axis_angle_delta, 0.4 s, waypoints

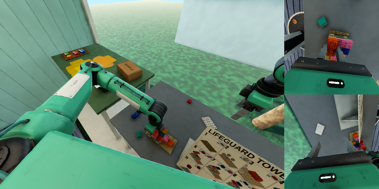R 450 -323 320, 0 -1 -100, -84 54 -1, 80. L 362 15 105, 0 0 -100, 91 -42 0, 30. Base. Head 15 48. Camera 131 19 669, 64 17 -74, 26 -97 0

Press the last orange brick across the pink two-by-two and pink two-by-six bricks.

right position: 0.0 0.0 0.0; rotation: -0.38 -0.34 0.86 0.9
left position: -0.2 -0.2 -0.2; rotation: -0.26 0.59 0.77 0.6; gripper: 0.0
base: 0.0 0.0 0.1
head: -0.1 0.0
